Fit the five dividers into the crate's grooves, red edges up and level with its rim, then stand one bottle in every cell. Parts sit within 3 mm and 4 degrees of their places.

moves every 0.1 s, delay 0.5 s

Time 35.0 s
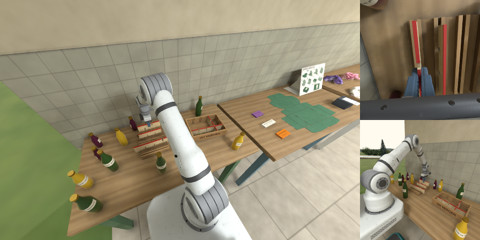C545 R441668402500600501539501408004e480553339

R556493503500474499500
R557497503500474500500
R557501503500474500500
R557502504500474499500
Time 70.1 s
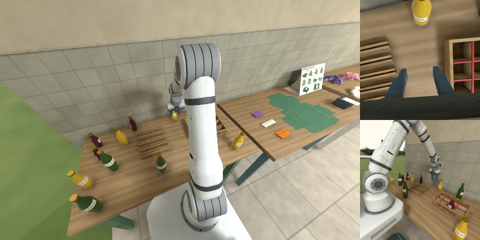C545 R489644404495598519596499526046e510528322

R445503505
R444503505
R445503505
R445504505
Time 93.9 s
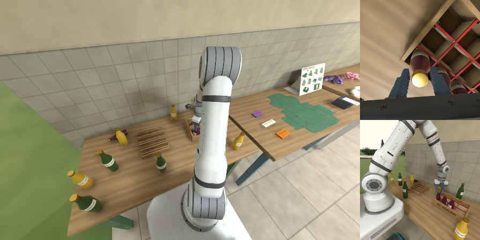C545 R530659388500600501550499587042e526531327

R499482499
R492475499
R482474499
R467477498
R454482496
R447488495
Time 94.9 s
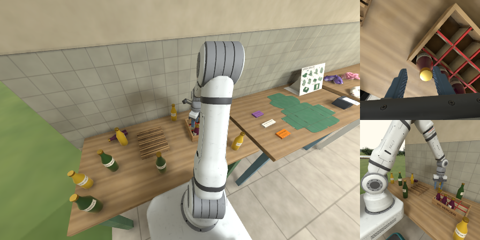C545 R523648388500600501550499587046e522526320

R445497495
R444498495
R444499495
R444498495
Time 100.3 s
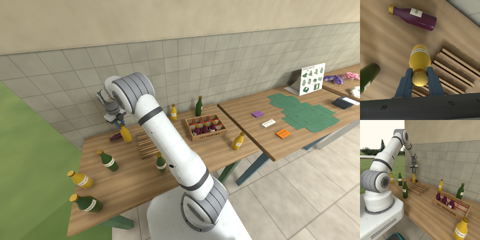C545 R407644377499600501550500587024e469545321

R554488514
R553489515
R553490515
R553490516
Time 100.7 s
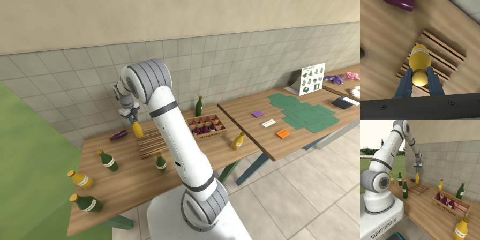C545 R429638383499600500550500587024e482536320

R553491516
R553493517
R553495517
R554496516
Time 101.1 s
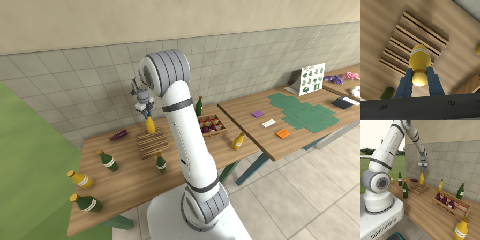C545 R451634389500600500550500587024e493531319

R555497514
R555498511
R555499510
R555499508
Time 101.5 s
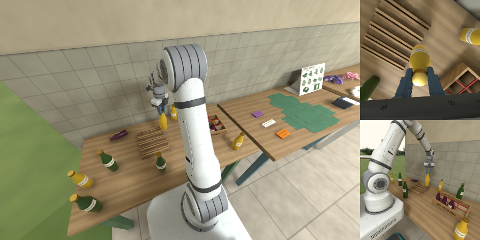C545 R473631396500600500549500587024e503528319

R555500506
R556500505
R556501504
R554502503
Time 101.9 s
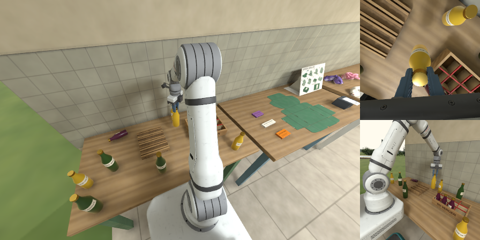C545 R495630402500600500550500587024e512528321

R550503502
R539504502
R526505501
R512503500
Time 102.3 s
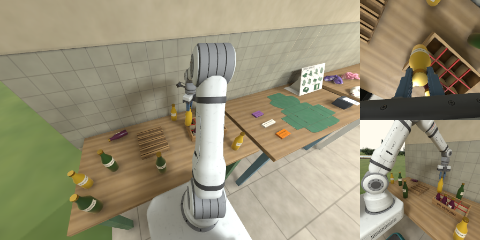C545 R518630405500600501549500587024e521528323

R504500500
hold
hold
R500504498
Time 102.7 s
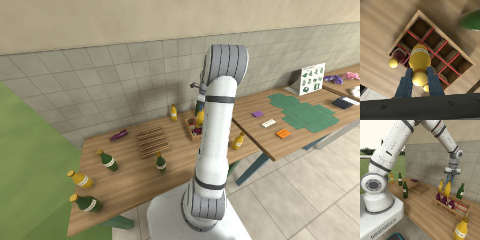C545 R539632406500600500550500587024e528530325

R500510498
R501515498
R501517500
R500522499
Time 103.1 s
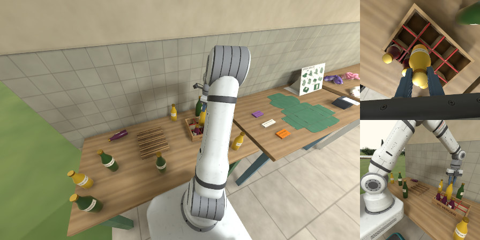C545 R542633406500600501550500587024e530530326

R499526499
R500526499
R500521500
R500513499
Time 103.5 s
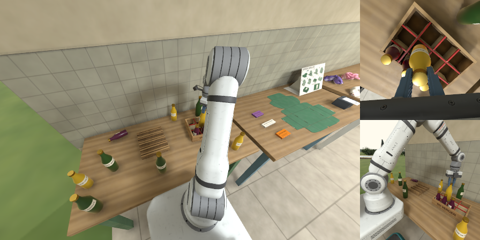C545 R542637406500600501550499587024e530531327

R500505499
hold
hold
R500499500
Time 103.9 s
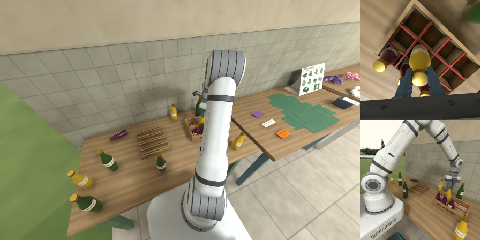C545 R542648406500600501550499587024e531534331

hold
R500500500
hold
hold
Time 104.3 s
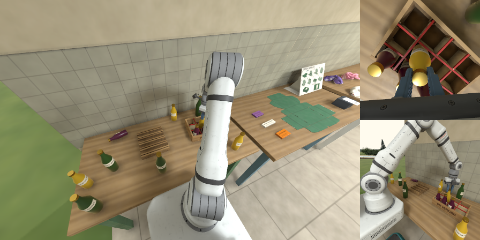C545 R542652406500600500550500587024e531536333

R500501500500500500522
hold
hold
hold
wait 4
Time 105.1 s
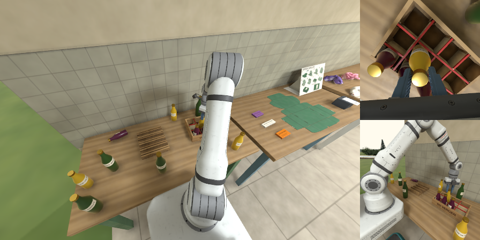C545 R542652406500600500550500587030e531536334

R500491500500500500508
R499482499
R492475498
R483476497500499500500
R467482496500498500500
R454490494500497500500
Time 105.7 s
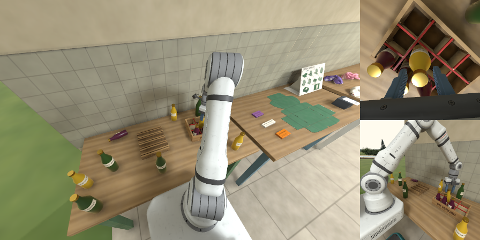C545 R542652406500600500550500587046e531536334

R447496492500493500500
R445501492500490500500
R445505492500487501500
R445506492500486501500
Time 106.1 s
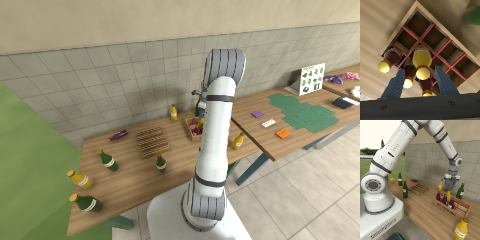C545 R539643405500600501549499587054e529533329

R445507491500485500500
R445509491500485500500
R445510492500485501500
R446511493499485501500
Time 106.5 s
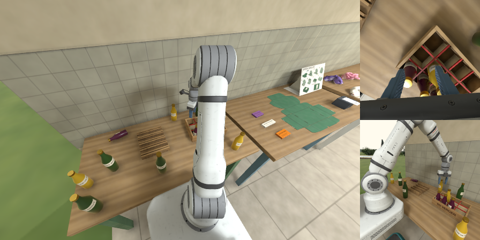C545 R519641402500600501541499591054e520530326

R446511492500484500500
R446511492500485500500
R446511492500485501500
R446511492500485501500
